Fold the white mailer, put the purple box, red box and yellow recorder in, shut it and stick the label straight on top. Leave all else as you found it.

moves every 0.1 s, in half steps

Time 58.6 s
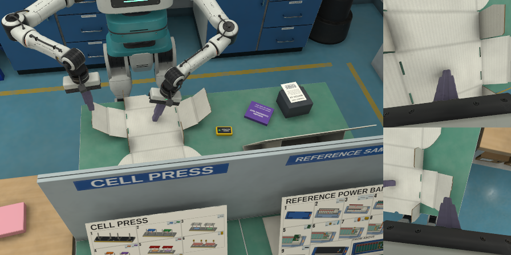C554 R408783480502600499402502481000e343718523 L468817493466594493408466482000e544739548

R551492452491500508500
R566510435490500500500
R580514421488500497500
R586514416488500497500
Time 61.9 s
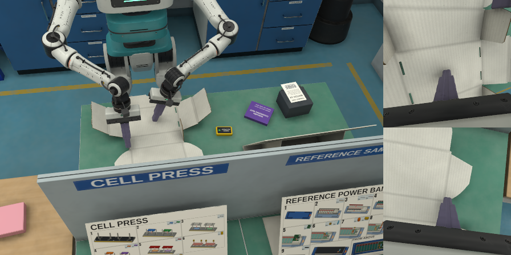C554 R445805449507592462402499481000e376728511 L468817493466594493408466482000e544738548

R497480525469498494500
R495480529471498493500
R493480536475500494500e461496508
R493484542e474490506
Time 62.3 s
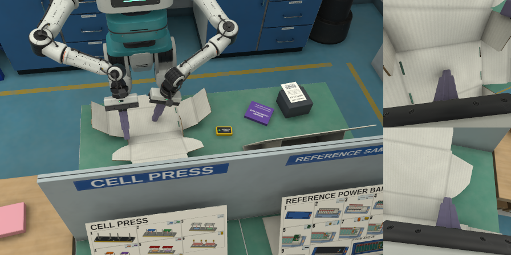C554 R444799455512580441402500481000e365728513 L468817493466594493408466482000e544738548

R492490547507500502500e484484503
R490500554521500504500
R489508557527500504500
R488516553525500506500
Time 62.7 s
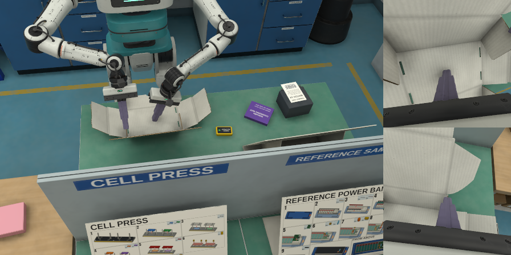C554 R442795465511584447402501481000e362724514 L468817493466594493408466482000e544738548

R488522548523500507500
R490522536519500505500
R494520518
R502510483497500500500
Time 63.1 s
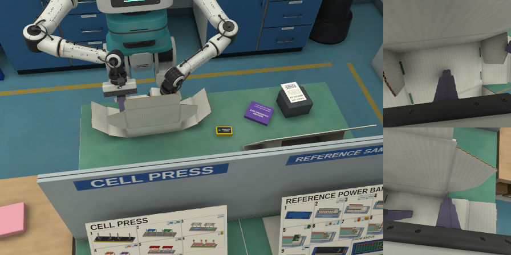C554 R440797473509590456402500481000e361724514 L468817493466594493408466482000e544738548

R508502450483500498500
R514508428476500496500e513510497
R513520423479500496500e517514496
R512526429494500499500e528510493
